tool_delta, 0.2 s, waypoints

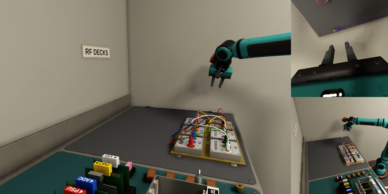R 401 141 1052, 4 81 58, -95 -14 27, 32. Base. Camera 342, 0 19 98, 100 1 0

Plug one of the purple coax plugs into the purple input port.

R475507519520487525500 B500500500
